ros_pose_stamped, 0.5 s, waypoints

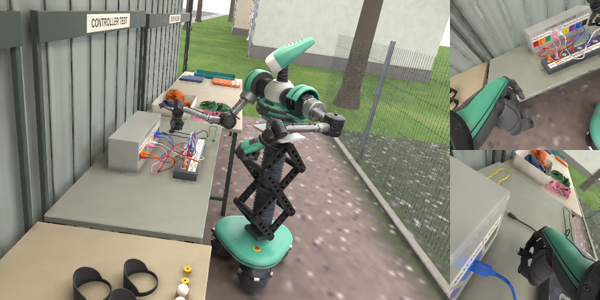R 511 -359 887, 17 -1 -99, -59 -80 -10, 1, tips 17 35 106, 18 57 107, 7 45 63, -10 43 56, -22 42 50. L 487 406 1041, -16 -25 -95, -86 51 1, 12, tips 17 -28 106, 17 -66 108, 7 -44 74, -9 -40 66, -21 -39 60. Base. Camera 1374 1583 1646, -51 -78 -36, -86 50 13
right_pose: {position: {x: 0.5113, y: -0.3591, z: 0.8872}, orientation: {x: -0.945, y: 0.316, z: -0.080, w: 0.024}}
right_gripper: {position: 0.0014}
right_thumb: {thumb_x: 0.0175, thumb_y: 0.0346, thumb_z: 0.1061}
right_index: {index_x: 0.0185, index_y: 0.0575, index_z: 0.1073}
right_middle: {middle_x: 0.0066, middle_y: 0.0445, middle_z: 0.0631}
right_ring: {ring_x: -0.0099, ring_y: 0.0429, ring_z: 0.0560}
right_little: {little_x: -0.0219, little_y: 0.0416, little_z: 0.0504}
left_pose: {position: {x: 0.4870, y: 0.4061, z: 1.0407}, orientation: {x: 0.491, y: -0.858, z: 0.072, w: 0.133}}
left_gripper: {position: 0.0121}
left_thumb: {thumb_x: 0.0172, thumb_y: -0.0279, thumb_z: 0.1062}
left_index: {index_x: 0.0173, index_y: -0.0663, index_z: 0.1075}
left_middle: {middle_x: 0.0066, middle_y: -0.0436, middle_z: 0.0744}
left_ring: {ring_x: -0.0095, ring_y: -0.0403, ring_z: 0.0663}
left_little: {little_x: -0.0214, little_y: -0.0387, little_z: 0.0597}
base: {forward: 0.0000, left: 0.0000, turn_left: 0.000}

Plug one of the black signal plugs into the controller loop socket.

right_pose: {position: {x: 0.5210, y: -0.3663, z: 0.8852}, orientation: {x: -0.943, y: 0.320, z: -0.089, w: 0.024}}
right_gripper: {position: 0.0000}
right_thumb: {thumb_x: 0.0208, thumb_y: 0.0580, thumb_z: 0.0899}
right_index: {index_x: 0.0237, index_y: 0.0353, index_z: 0.0921}
right_middle: {middle_x: 0.0066, middle_y: 0.0446, middle_z: 0.0637}
right_ring: {ring_x: -0.0100, ring_y: 0.0431, ring_z: 0.0560}
right_little: {little_x: -0.0215, little_y: 0.0417, little_z: 0.0503}
left_pose: {position: {x: 0.4870, y: 0.4058, z: 1.0407}, orientation: {x: 0.491, y: -0.858, z: 0.071, w: 0.133}}
left_thumb: {thumb_x: 0.0174, thumb_y: -0.0275, thumb_z: 0.1061}
left_index: {index_x: 0.0179, index_y: -0.0664, index_z: 0.1073}
left_middle: {middle_x: 0.0066, middle_y: -0.0437, middle_z: 0.0746}
left_ring: {ring_x: -0.0095, ring_y: -0.0404, ring_z: 0.0658}
left_little: {little_x: -0.0212, little_y: -0.0392, little_z: 0.0595}
base: {forward: 0.0000, left: -0.0001, turn_left: 0.000}
